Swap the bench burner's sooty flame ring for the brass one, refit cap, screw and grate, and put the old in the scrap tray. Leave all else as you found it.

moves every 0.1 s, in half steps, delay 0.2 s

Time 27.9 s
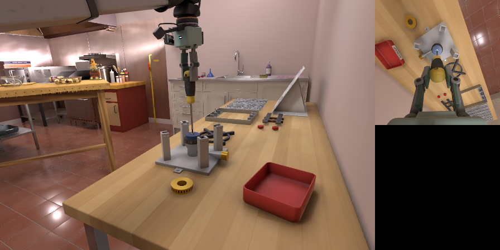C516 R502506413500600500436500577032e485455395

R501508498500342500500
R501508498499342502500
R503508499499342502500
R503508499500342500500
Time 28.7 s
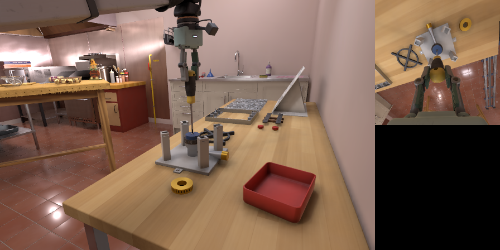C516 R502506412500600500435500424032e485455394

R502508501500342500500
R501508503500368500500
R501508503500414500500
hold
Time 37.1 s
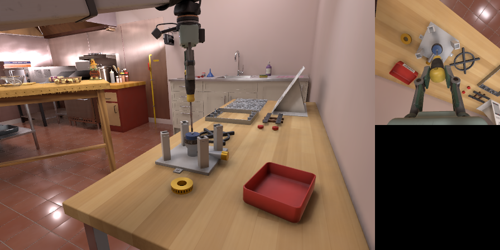C516 R502505413500600500503500600032e486453395

R503500499500646500500
R503506499500604500500
R500512500500546500500
R500512500500470500500
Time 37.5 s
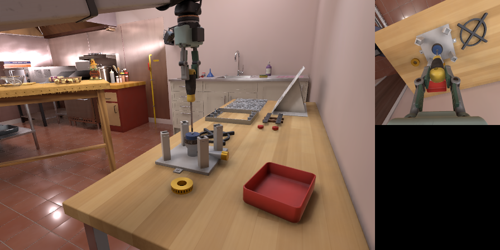C516 R503505413500600500577500563032e486453395

R497508501500408500500
R497508501500370500500
R497508501500352500500
R497508501500346500500
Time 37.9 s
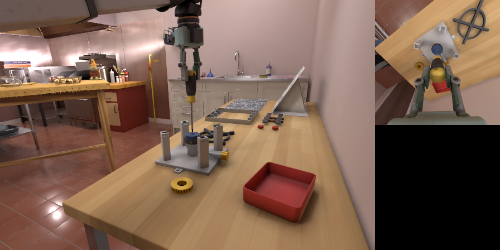C516 R503506413500600500579500561032e486454395

R497508501500344500500
R498508499500342500500
R498508499500342500500
R498508499500342500500
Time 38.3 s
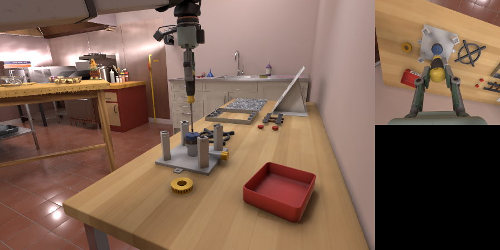C516 R502506413500600500508500600032e485454395

R498508499500342500500
R499508497500342500500
R501508498500342500500
R501508498499344502500
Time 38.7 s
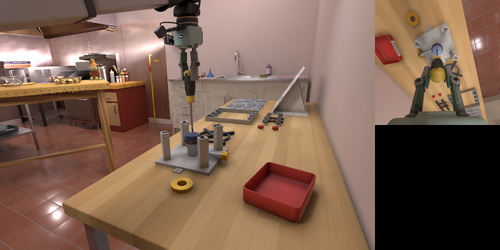C516 R502506413500600500429500570032e485454395

R501508498499344502500
R501508498500342500500
R501508498500342500500
R503508499500342500500
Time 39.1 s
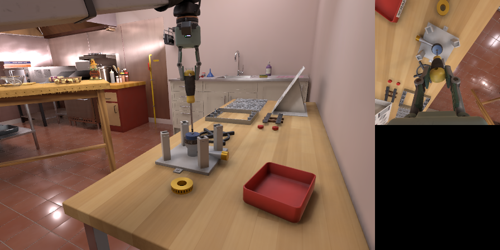C516 R502506413500600500400500491032e485454395

R502508501499342502500
R504508501499342502500
R502508501499342502500
R502508501500344500500
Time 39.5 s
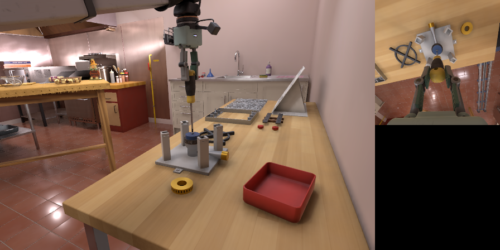C516 R502506412500600500443500418032e485454395

R502508501500352500500
R502508501500392500500
R502508501499436502500
hold
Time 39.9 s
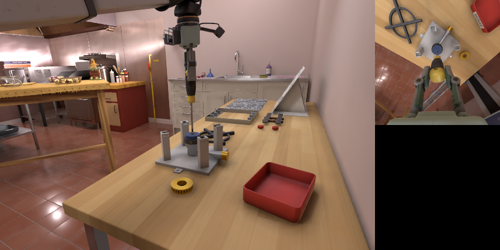C516 R503506412500600500525500403032e486454395

hold
hold
hold
R498500499500506500500
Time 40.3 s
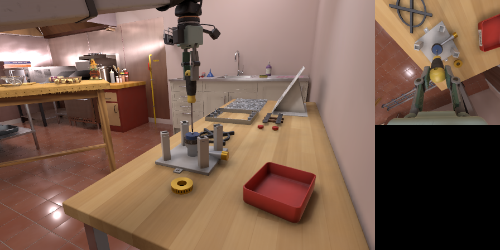C516 R503506412500600500550500413032e486454395

R498494499500520500500
R498492499500560500500
R498492499500600500500
R498496499500632500500
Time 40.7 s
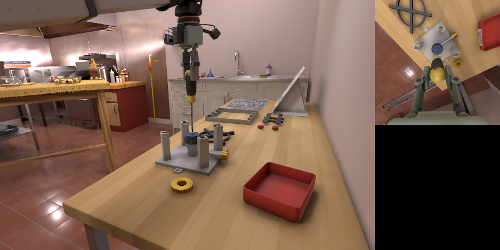C516 R503506412500600500547500412032e486454394

R497500501500646500500
R496500500500652500500
R496500500500654500500
R497500501500654500500
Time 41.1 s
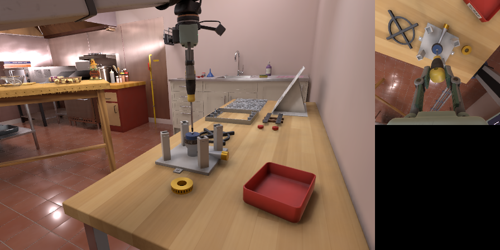C516 R503505412500600500486500401032e486453394

R497498501499654502500
R499498502499654502500
R499500502500654500500
R499500502500654500500
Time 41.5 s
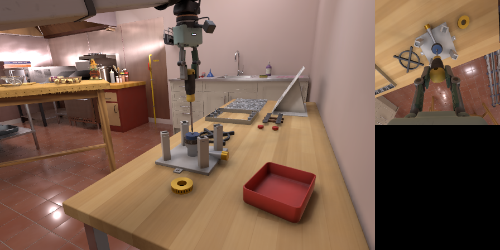C516 R502505412500600500415500447032e485453395

R499500502500654500500
R499500502500654500500
R501500503500654500500
R501500503500654500500
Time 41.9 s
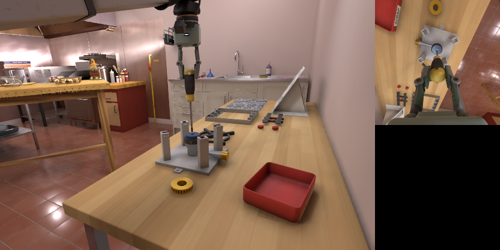C516 R502505413500600500405500530032e485453395

R501500503500654500500
R501500503500654500500
R504500501500654500500
R504498501500654500500
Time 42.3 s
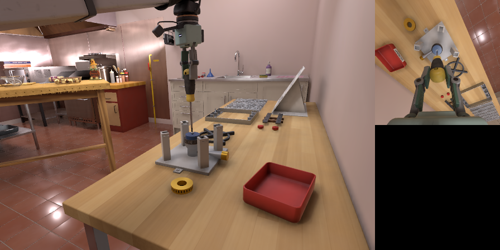C516 R502505413500600500461500592032e485453395

R503498499500654500500
R503498499500654500500
R503500499500646500500
R503508499500602500500
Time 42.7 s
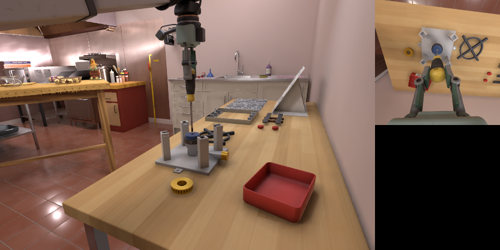C516 R502505413500600500545500589032e486453396

R500514500500546500500
R498512499500470500500
R497506501500410500500
R497506501500370500500
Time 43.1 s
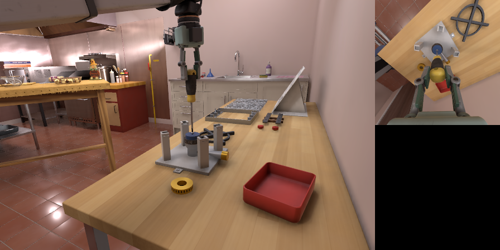C516 R503506413500600500589500546032e486454395

R497506501499352502500
R497506501499344502500
R497506501499342502500
R496506499500342500500
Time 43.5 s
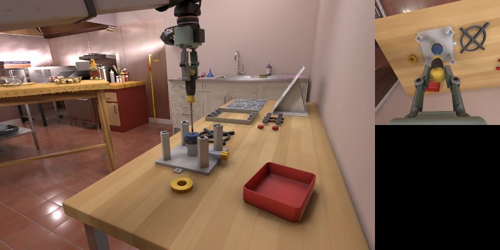C516 R502506413500600500549500587032e485454395

R496506499500342500500
R496506499500342500500
R498506499499342502500
R499506497499342502500
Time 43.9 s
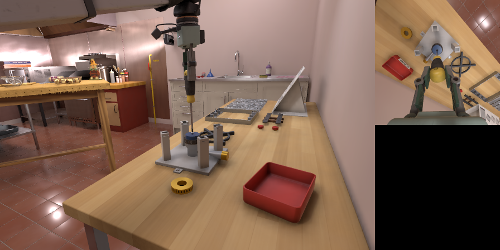C516 R502506413500600500465500594032e485454395

R499506497499342502500
R499506497499344502500
R501506498499344502500
R501506498499342502500
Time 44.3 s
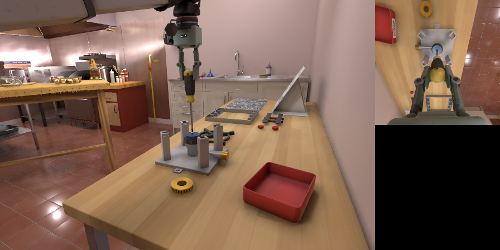C516 R502506413500600500406500533032e485454395

R501506498499342502500
R501506498499342502500
R503506499499342502500
R503506499499342502500
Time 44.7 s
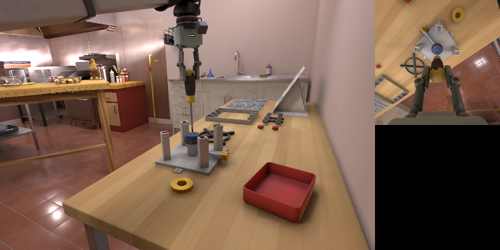C516 R502506412501600500414500450032e485454395

R502506501499342502500
R502506501499342502500
R502506501499350502500
R502506501499392502500
